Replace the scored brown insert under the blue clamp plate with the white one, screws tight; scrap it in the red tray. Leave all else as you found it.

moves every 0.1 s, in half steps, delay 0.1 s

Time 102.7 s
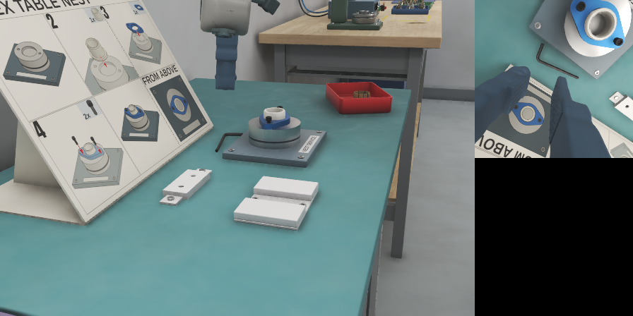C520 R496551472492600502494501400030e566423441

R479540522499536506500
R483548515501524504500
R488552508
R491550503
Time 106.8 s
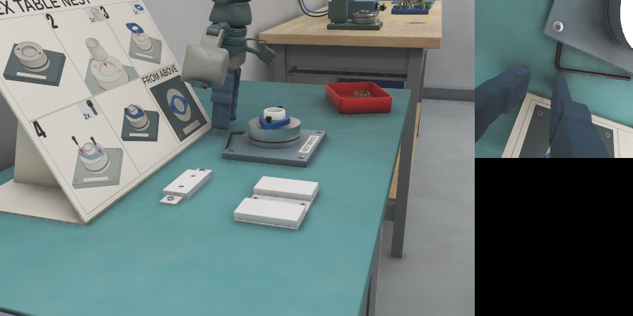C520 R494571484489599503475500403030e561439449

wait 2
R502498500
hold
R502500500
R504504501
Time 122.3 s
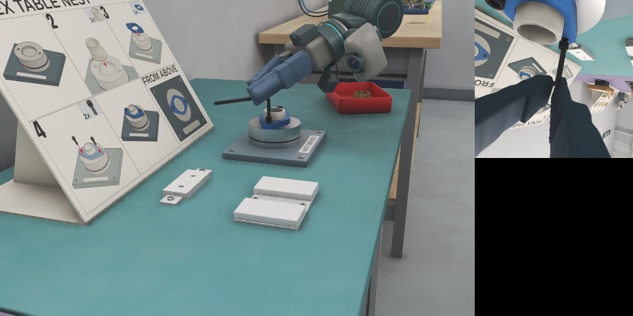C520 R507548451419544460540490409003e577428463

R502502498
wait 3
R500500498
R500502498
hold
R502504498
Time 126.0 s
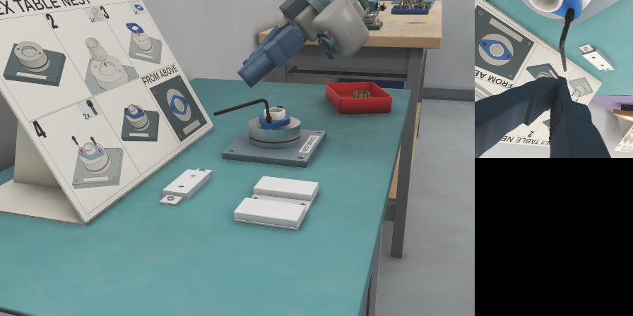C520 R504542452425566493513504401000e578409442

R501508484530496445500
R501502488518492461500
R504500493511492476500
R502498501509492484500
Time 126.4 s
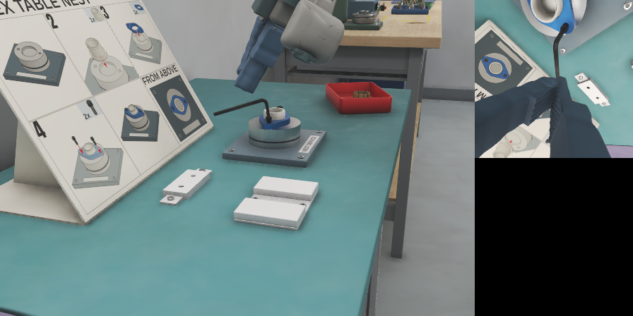C520 R504545448452587510516520403000e577404428

R501498503509492484500
R501500498508492484500
R501500492506492483500
R503500493504492482500
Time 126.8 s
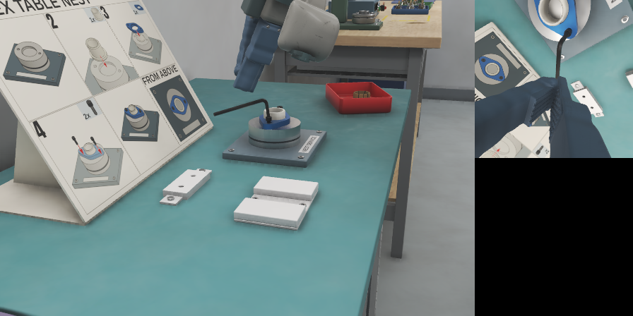C520 R504545449462592513524523406000e576404425

R501498496506492485500
R501502496506492479500
R501506492504492465500
R501508487501494459500
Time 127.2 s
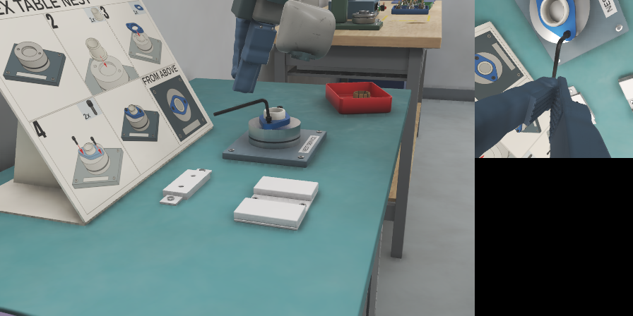C520 R504545447473595515533523408000e574405423

R499510487496500470500
R502510490496504485500
R504504495496504494500
hold
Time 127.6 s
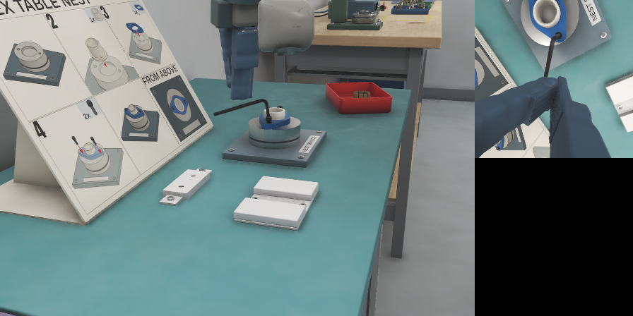C520 R503548445494599513538514409000e568411422

R504498502500500500500
hold
hold
R503496499
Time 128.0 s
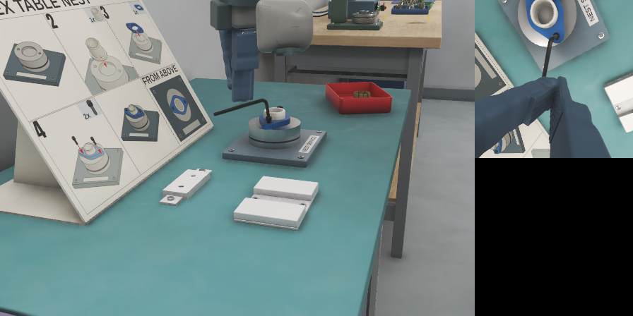C520 R503548445495599513538514408000e568412422

hold
hold
R504496500
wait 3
R505512498
R506528496
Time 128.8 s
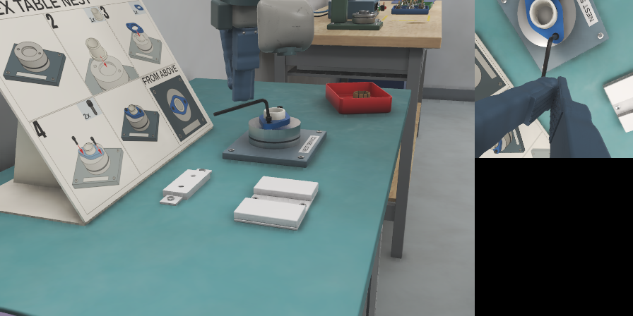C520 R504548445495599513538514408000e568412422

R508534497
R503528499
R496514509
R490504519500496500500
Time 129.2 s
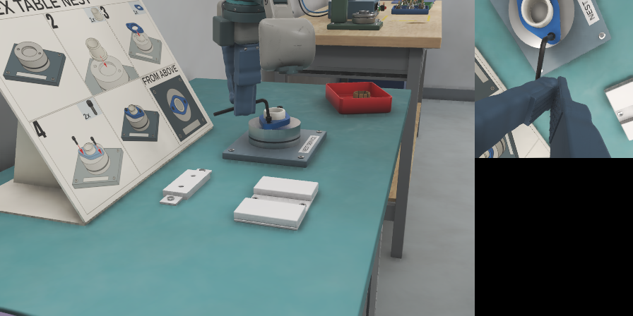C520 R504554444495599513538514408000e565415423

R486498527
R489496530500494500500
R494496532499494502500
R498498534499492502500
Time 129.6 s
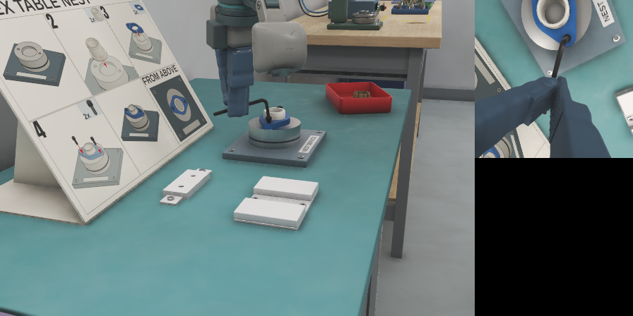C520 R501555449495599512540513409000e564418425

R500498522
hold
R503496499502500501500
hold
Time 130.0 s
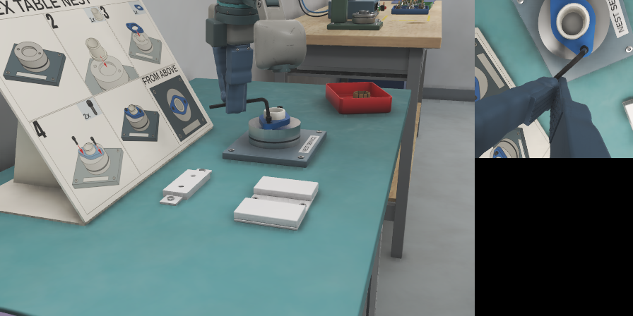C520 R501555454494599512543513411000e564418428

hold
hold
hold
hold
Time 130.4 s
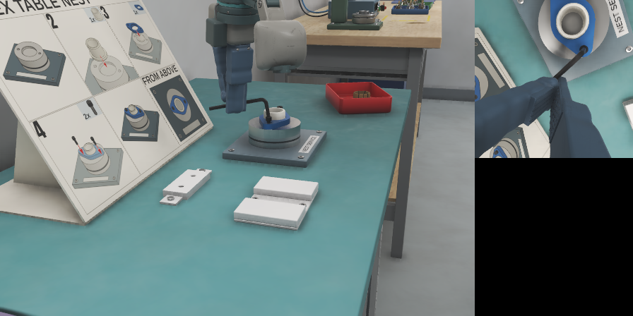C520 R501555454494599512543514411000e564418428

R502498501
hold
hold
hold
R505496507
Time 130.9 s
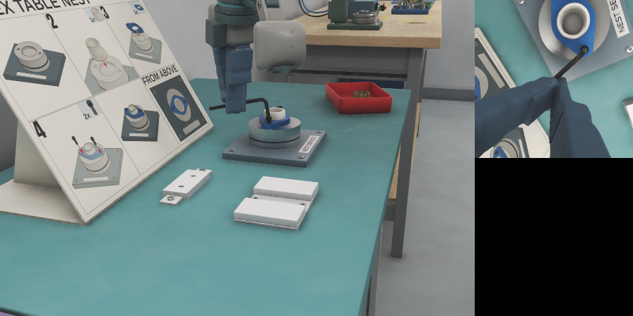C520 R501555454494599512543514411000e564418428

R507498517500498500500
R510498530500494500500
R517498538500490500500
R537496546500486500500
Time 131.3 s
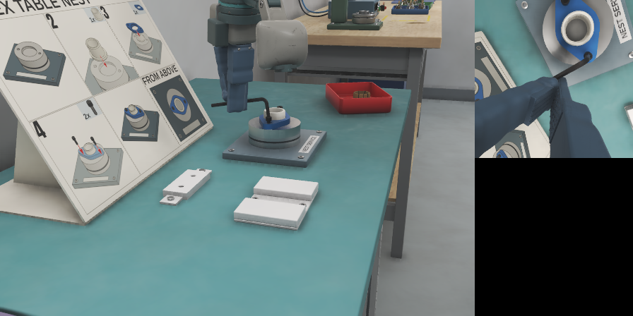C520 R501555457494599512545514412000e565419430

R560496549500482500500
R586498532500482500500
R597498504500482500500
R584498473500482500500
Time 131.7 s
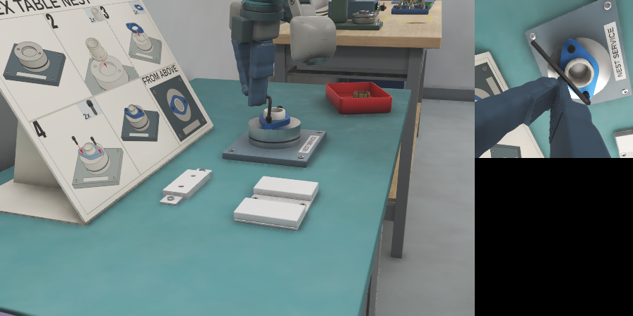C520 R512555466492599511555514417000e570415436

R555496451500482500500
R525498433501482498500
R502498423501482498500
R469498427499482499500
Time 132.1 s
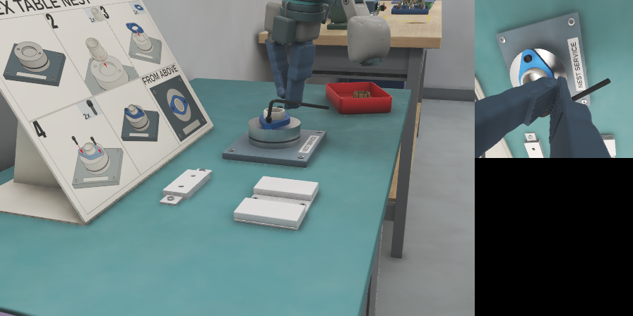C520 R524555457490599510565514425000e574408432

R442498439499482499500
R421500474499482499500
R416498507500482500500
R432498538498482501500
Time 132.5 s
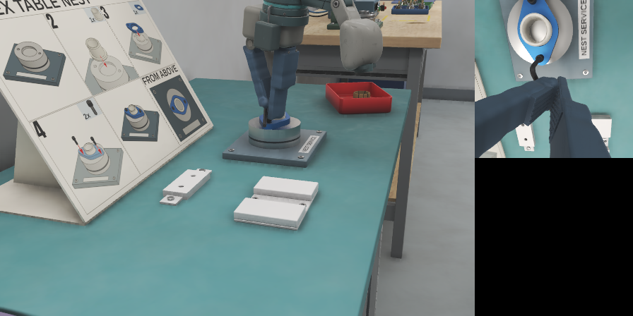C520 R513555445490599510574514434000e569411425

R457498555498480501500
R488498570500480503500
R515496577500482503500
R552496569501482502500
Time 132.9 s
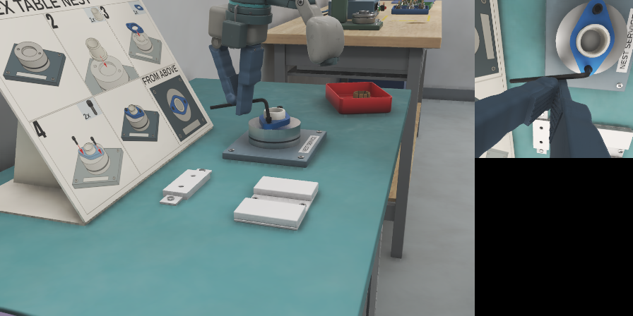C520 R503556455489599507582513445000e567417431

R581496549500482500500
R586498514500482500500
R574498482500482500500
R554498450502482499500
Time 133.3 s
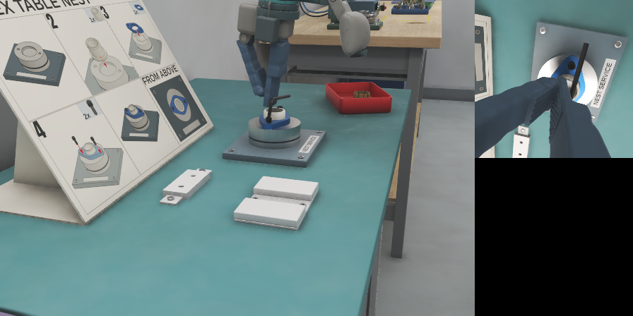C520 R516555465488599505589514456000e573413438

R537498431502482499500
R506498418500482500500
R475498420500482500500
R442498439499482498500
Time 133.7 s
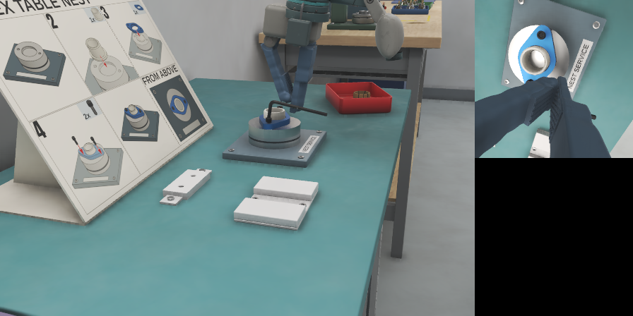C520 R523555453487599505594514468000e575408433

R423498466499482498500
R423498499498482501500
R439498520498482500500
R465498521498488502500
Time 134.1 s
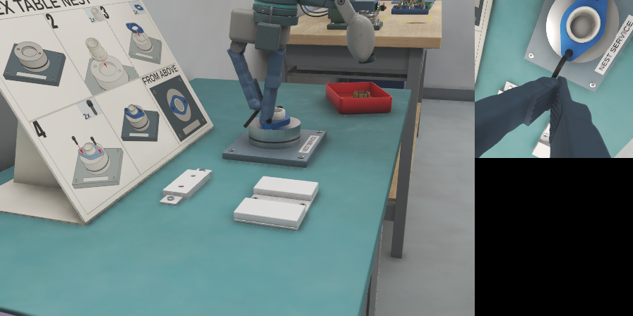C520 R509556445487599503597513480000e569412427

hold
hold
R504496499
hold
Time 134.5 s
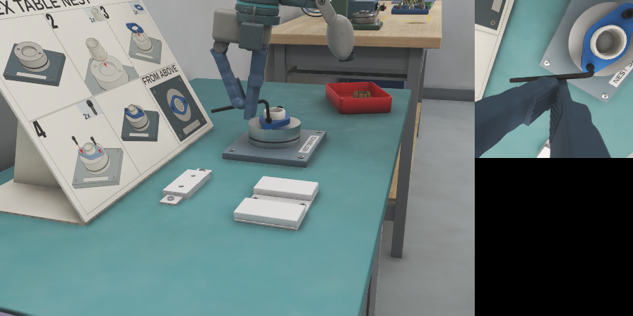C520 R505556448487599502598514485000e567415429

R498498514500498500500
R490498544500490500500
R497498571500484500500
R527498584500482500500
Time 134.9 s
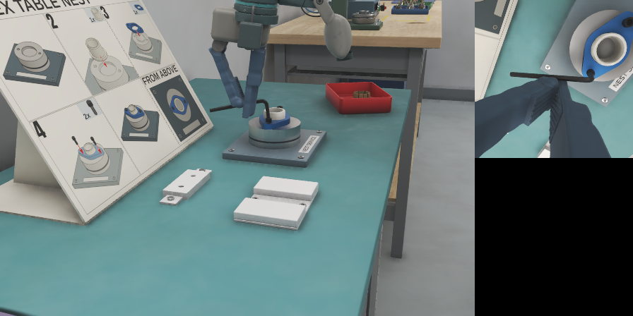C520 R504556451487599502598514488000e567416431

R558496572500482500500
R572494541500482502500
R574496505500482500500
R571498473500482500500
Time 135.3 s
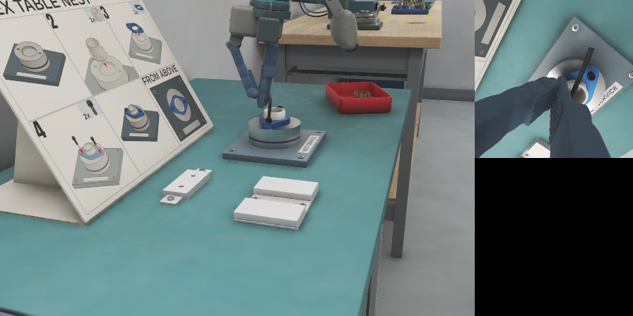C520 R512556465486599499599514501000e572415440

R557498449500482500500
R537498425500482500500
R504498414500482498500
R468500418500482498500
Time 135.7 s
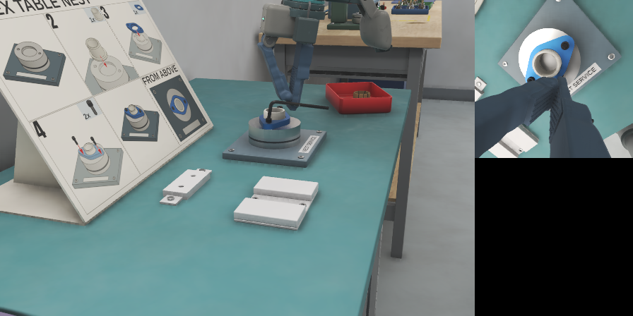C520 R523556456486599498598514513000e576409437

R440500440500482500500
R431498471500480500500
R433498504500480500500
R438496536498482499500
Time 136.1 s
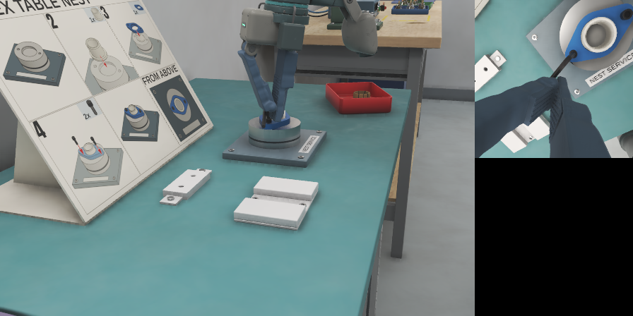C520 R513556444487599497596513526000e570411429

R455498561497482501500
R484496586499482502500
R518496589499482502500
R546496570502482501500
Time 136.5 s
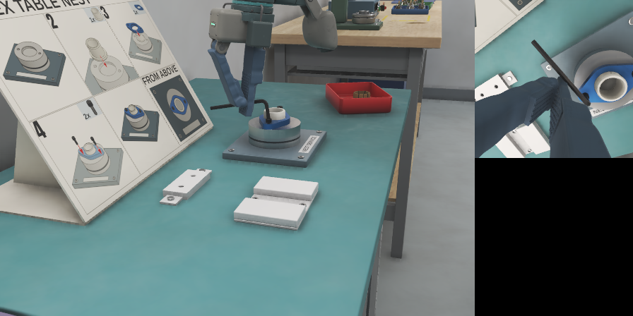C520 R504556457488599494591513540000e568418438

R563498539503482499500
R573498507504482497500
R575498485503486495500
R564498464504492493500
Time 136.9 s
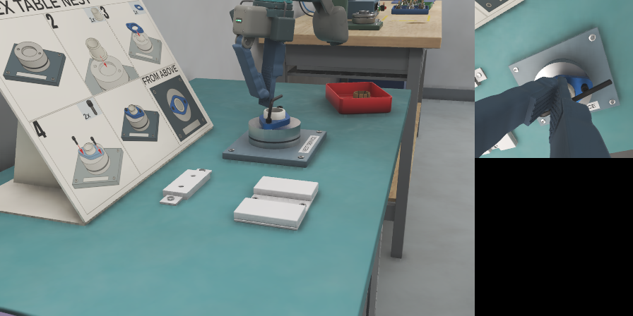C520 R514556464490599494586512550000e572415442

R546498451504496493500
R525498447504500493500
R510498452504500493500
R501498462504500493500
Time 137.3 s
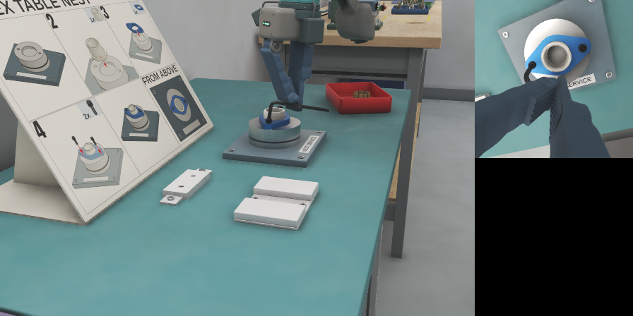C520 R524556456494600496584507554000e574411437

R504496476504500493500
R513488492
R518484498499490497528
R517484496501468496500
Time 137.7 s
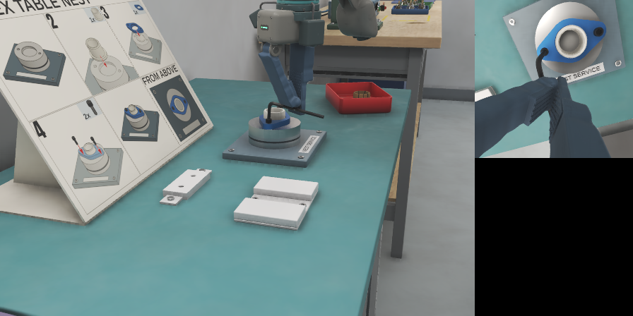C520 R525555451498600499584502554000e573410432

R508490491502456497500
R503496492502470497500
R503498497
hold
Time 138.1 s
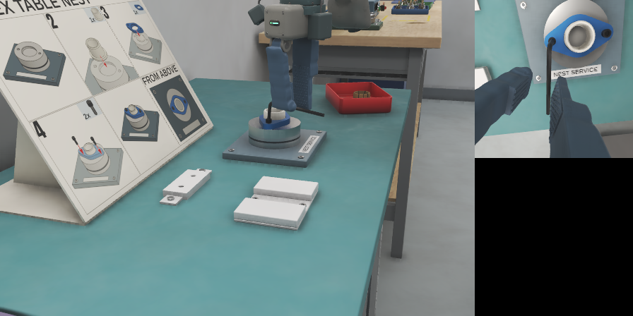C520 R526554449500600500570500571028e574408431

hold
hold
hold
R514504503
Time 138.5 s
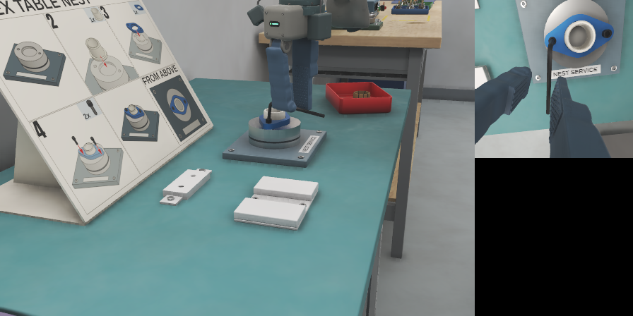C520 R526554449501600500570499571028e574408431

R525510503
R524514496
R514514486
R502508476500512500500
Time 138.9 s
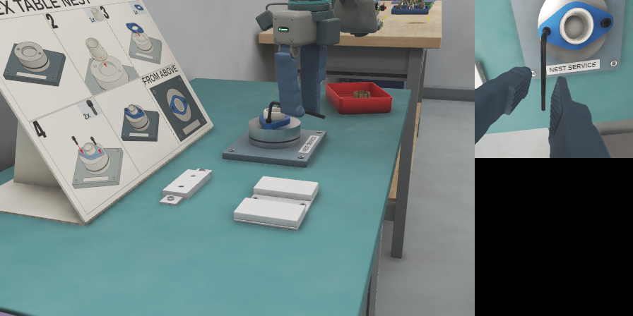C520 R530556449501600500570500571028e574408432

R493502470500526500500
R483498466500546500500
R476498466500562500500
R469498471499572502500
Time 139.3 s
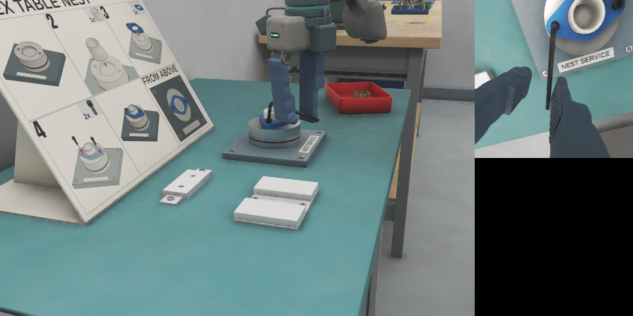C520 R527557443501600500585499553028e572409429

R464498473499574502500
R461498478499574502500
R457498481500572500500
R455498489500572502500
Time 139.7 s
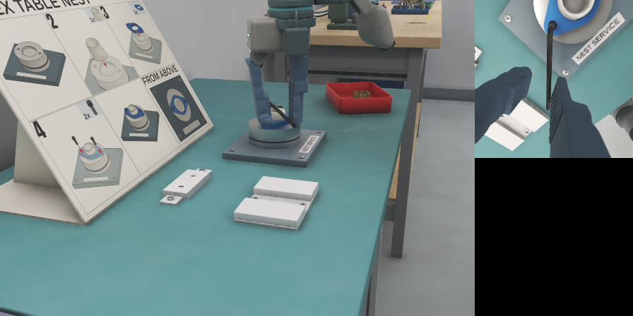C520 R521557439501600500600499505028e569411425

R452498492500574502500
R452498500500574502500
R450498505501574502500
R449498512502574504500
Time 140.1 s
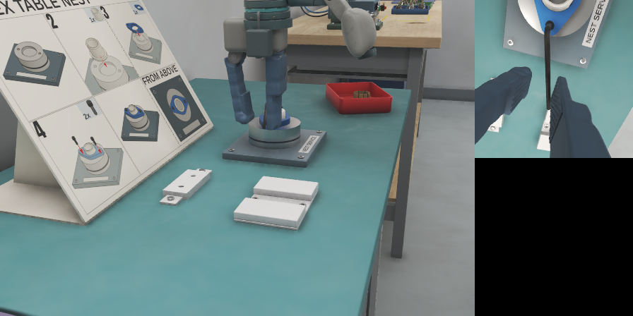C520 R513557438502600500590498456028e566415424

R451498519500572504500
R455498524501568504500
R461498526501564504500
R467498527502556504500
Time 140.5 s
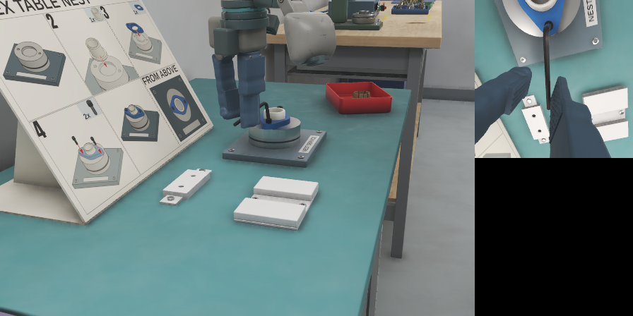C520 R505557440502600499559499419028e563419425

R472498527502548504500
R477498526501538503500
R482498525500530504500
R487498519500518504500
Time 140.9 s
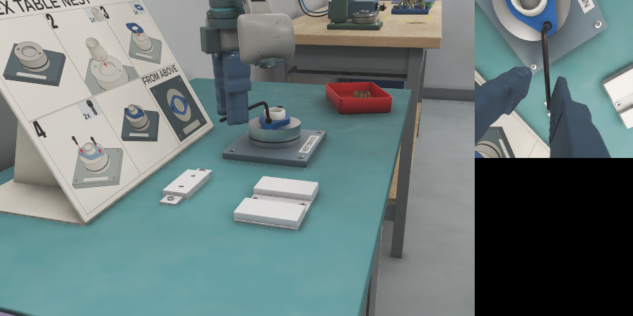C520 R501557444502600499532498405028e562422427

hold
hold
R499498504503486503500
R505498497503472503500
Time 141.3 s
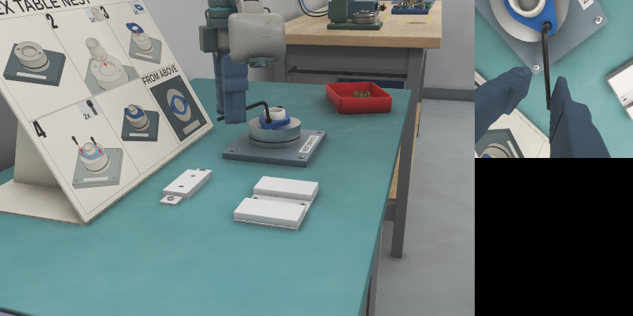C520 R501557444501600498528498404028e562422428

R512500489501460503500
R519498484502458501488
R526496497500468500500
R527496513500478500500
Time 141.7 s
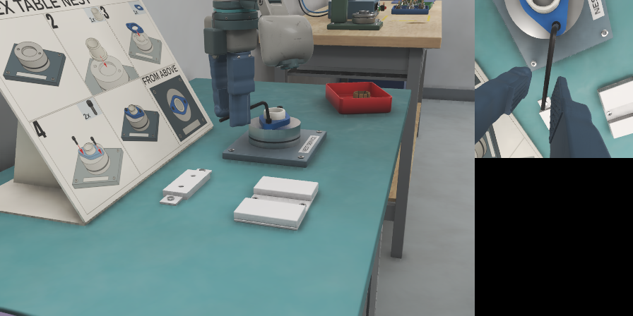C520 R503557443500600500554500416022e563419426

R530498531500484500500
R532498534500486500500
R526498529500492500500
R518498519500496500484
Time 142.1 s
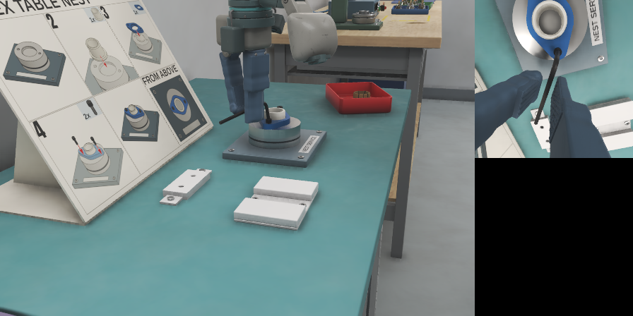C520 R508557448500600500562500421016e565418429

R511500509
R506498502
hold
hold
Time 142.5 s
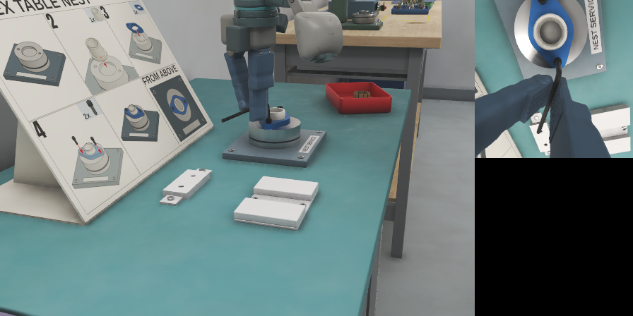C520 R509557450500600500563500422004e566418431

hold
R507494501488500508500
R509490502478500518500
R507490504482502516500
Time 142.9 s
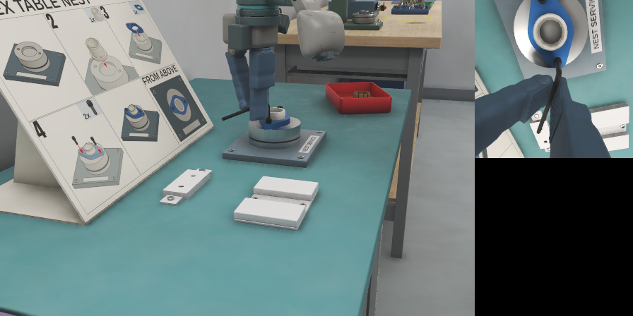C520 R510557450495600495563499422004e567417432

R506490502
R506488499
R506482499
R506478502500494500500
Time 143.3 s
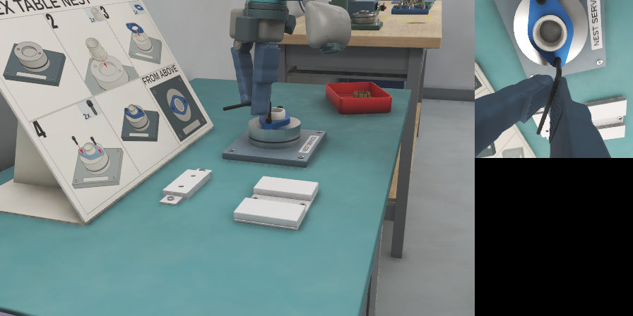C520 R510555450491599489562497422004e569415435

R508478506500486500500
R514478511500470500500
R521482518500452500500
R528488525500434500500
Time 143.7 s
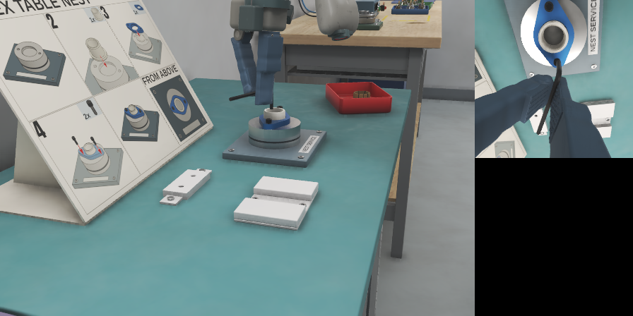C520 R512551452492599488573497432004e571413435

R534494529500424500500
R535496530499420498500
R536496530499420498500
R533500528500426500500
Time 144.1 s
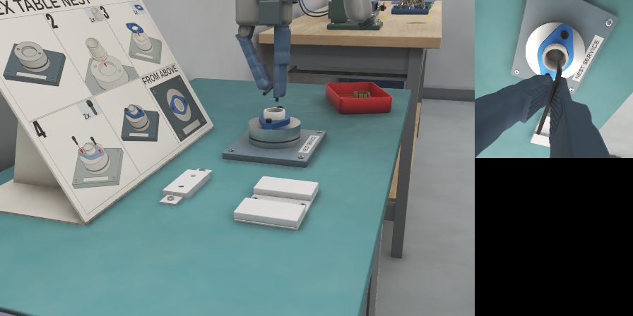C520 R518550457500599485598497479004e573413439

R530504526500436500500
R520506518502456500500
R511506509502474500500
R508504503
